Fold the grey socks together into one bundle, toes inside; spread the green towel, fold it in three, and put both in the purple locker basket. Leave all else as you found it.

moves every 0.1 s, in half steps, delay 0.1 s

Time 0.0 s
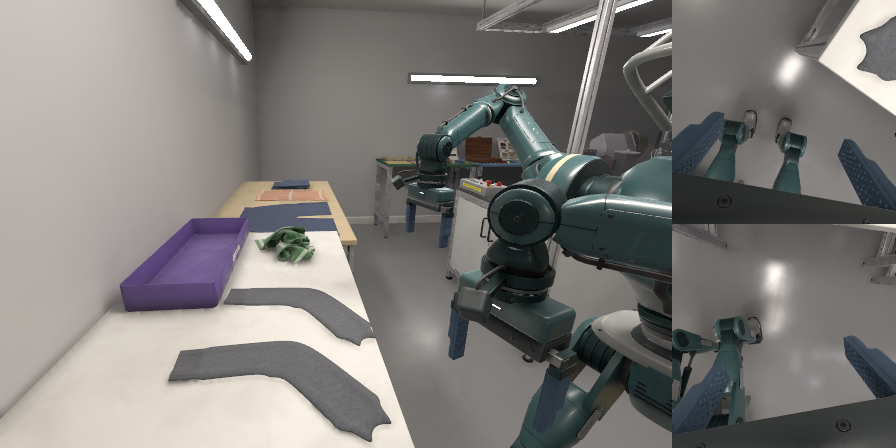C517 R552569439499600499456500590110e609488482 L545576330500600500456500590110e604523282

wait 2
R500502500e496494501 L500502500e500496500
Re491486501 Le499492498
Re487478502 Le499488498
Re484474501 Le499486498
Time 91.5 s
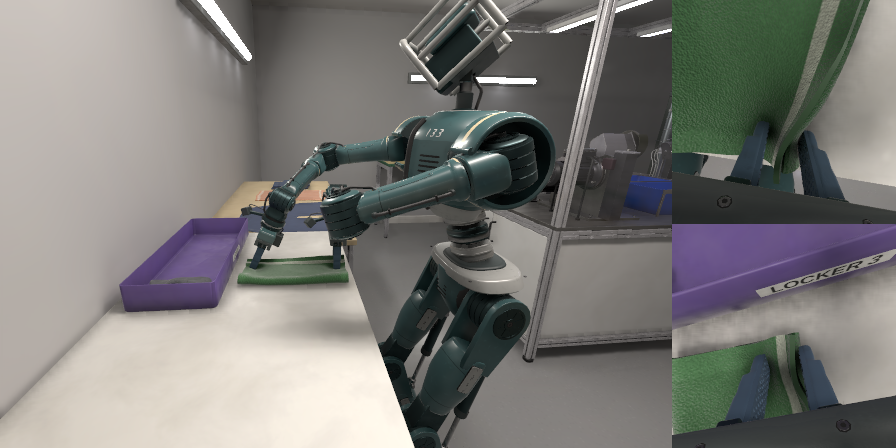C517 R436603474458590497493500600023e489530541 L498605478499600498493502600024e502544404

R499510506502500499490 L499510503503500498490
R499508506502500499490 L501510502502500499490
R499510506503502498492 L501510502502500499492
R499510506503502498493 L501510502502500499494
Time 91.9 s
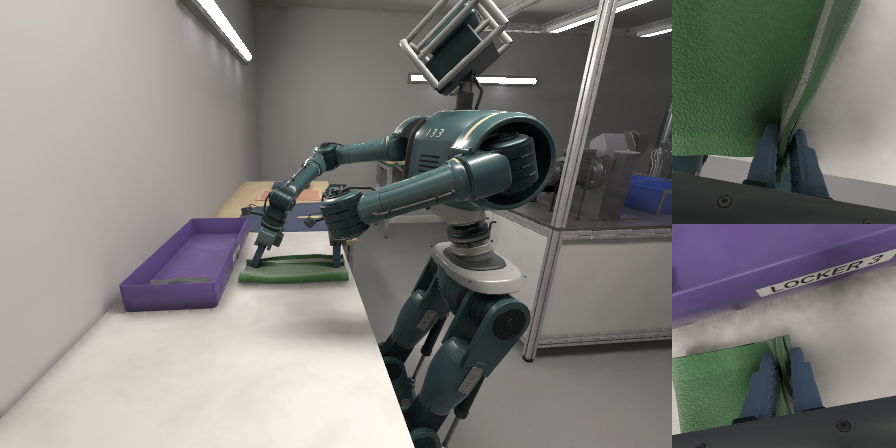C517 R436603474458590497493500600011e489530541 L498605479499600499493501600011e502544404

R501510504502500499494 L500512500502500499495
R501510504502500499495 L500512500502500499495
R501510504502500499495 L502510499500500500495
R499510503502500499495
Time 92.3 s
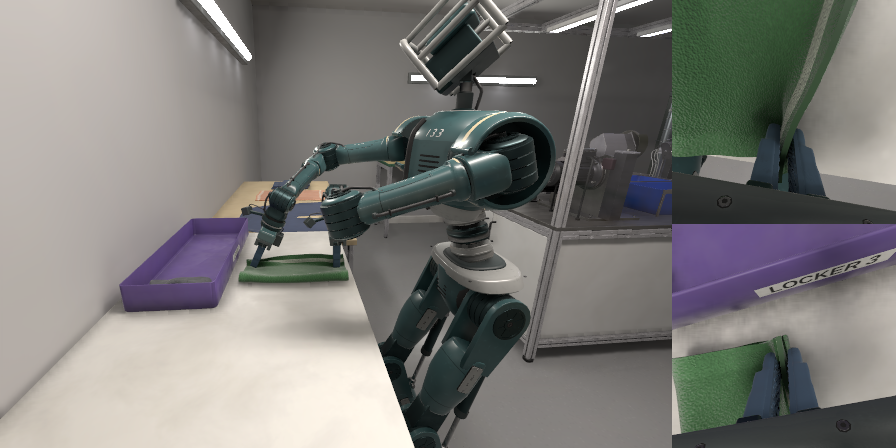C517 R436603474457590497494500600009e489530541 L498605479499600499494501600009e502544404

hold
hold
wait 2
R499492498 L501494494
R499472491501500497500 L501472487
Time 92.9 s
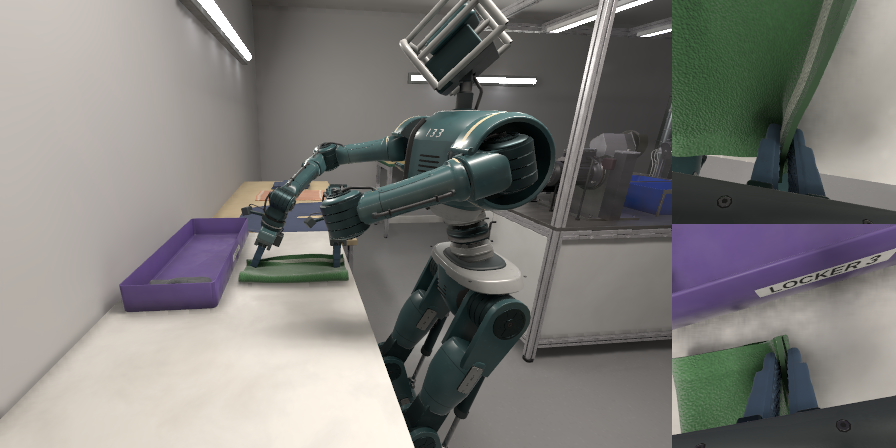C517 R436603474458591497494500600009e489530541 L499604479499600499494501600009e501544404

R499444481e493466493 L501444480
R500420476497500499500 L500422476
R500406476497502499500 L499408469500502500500e487448470
R498406482494508499500 L494406463498508501500
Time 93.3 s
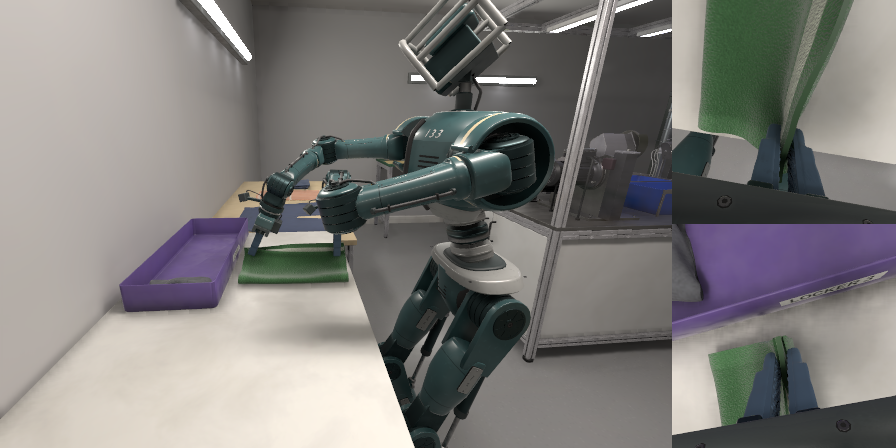C517 R436587470458591496494502600009e487522540 L498589473499600500494500600009e499536398

R493412493492516498500 L487410456497518502500
R491424508488526496500 L484420451497528502500
R488438522488532496500 L479434451496534505500
R487450528488534496500 L476448454497536507500
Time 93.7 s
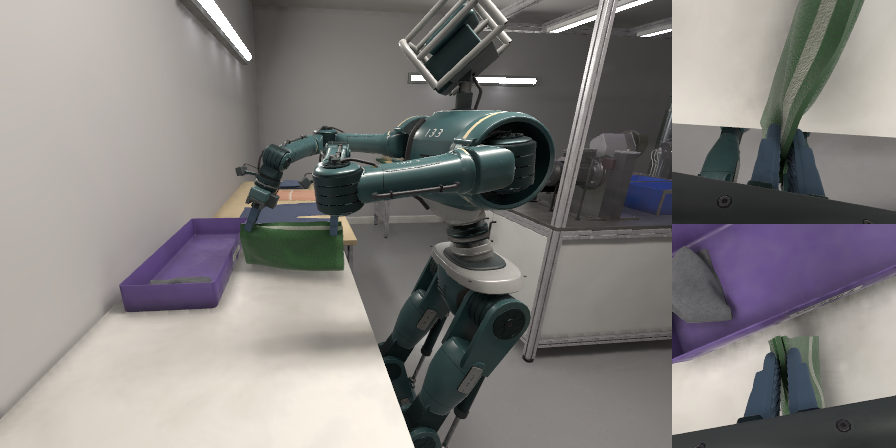C517 R434572470460591495508509599008e488517541 L496573464497600499508502600009e498528391

R489460529487532495500e509484520 L473460456497538507500
R490466531485534496500e510486522 L471464457494538506500
R493470529486534497500e508486516 L468468459494536506500
R497476528488534496500 L465474459494536506500
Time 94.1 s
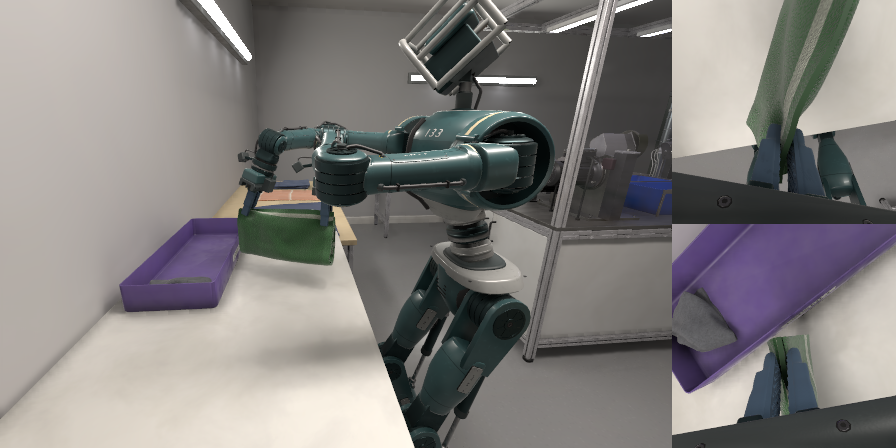C517 R432563477461592495535519592008e490513546 L489563454490600497537506593009e500521381

R501482526488534496500 L463482460494538506500e509478463
R502488525487536495500 L460486462494538506500e509480467
R504492524487534495500 L458490463493538507500
R504494524488534496500 L457492461493538507500
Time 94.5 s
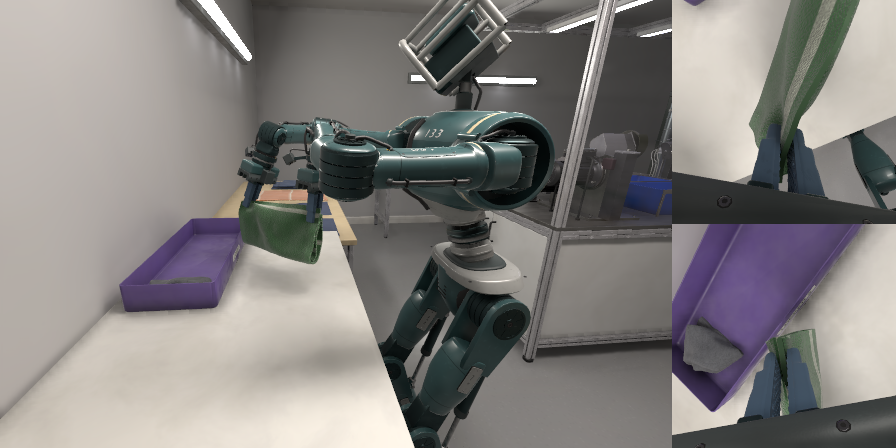C517 R432559483464593496557526578008e492511550 L480560445485599497560512579009e502517374

R506492523488534496500 L455490463493538507500
R509492520489534495500 L455490465492536506500
R510492518489534495500 L453492469492536506500
R510492515488534496500 L452492472492536506500
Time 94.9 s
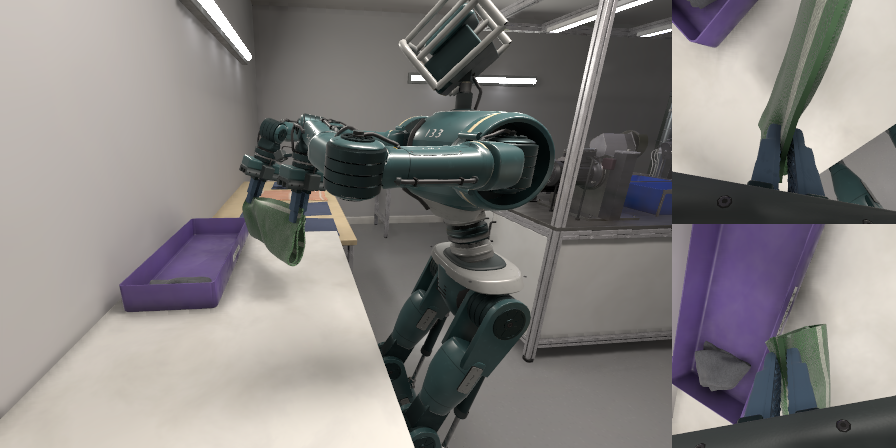C517 R434558487466594496575530559008e493512553 L470558438480598496578518560009e504516369

R513492513488536496500 L450492473490536507500
R517492510489536495500 L447490475490538507500
R517492508489534495500 L444490478488538508500
R517492508489534495500 L445490479490536507500
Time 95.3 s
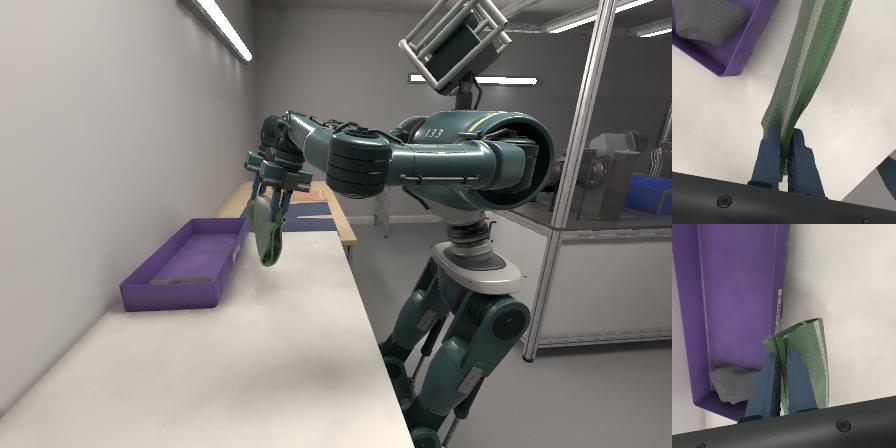C517 R437556489468595497588531536008e495512555 L459556433474597495590526536009e505514367

R516492509491532497500 L452492482490534507500
R514494507491530497500 L456492481490530507500
R511496505493524497500 L466494485492524506500
R506496506494516499500 L475496488494516502500
